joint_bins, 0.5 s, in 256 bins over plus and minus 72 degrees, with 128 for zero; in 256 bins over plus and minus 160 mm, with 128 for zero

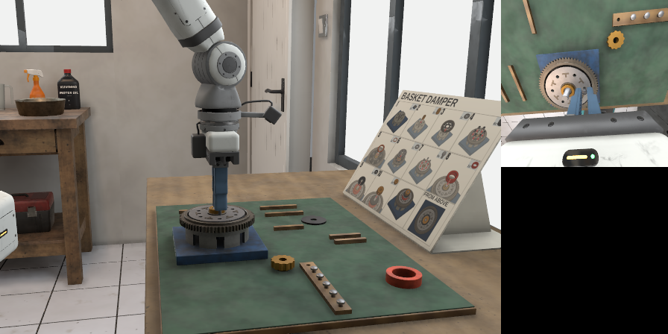R joints -27 31 114 0 35 17, 487 221 926, 0 0 -100, 18 -98 0, 10. Torso joints 539. Base. Camera 522 -593 1155, 2 98 -21, 100 -2 0

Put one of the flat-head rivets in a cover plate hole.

128 128 128 128 127 128 0 128 128 128 128
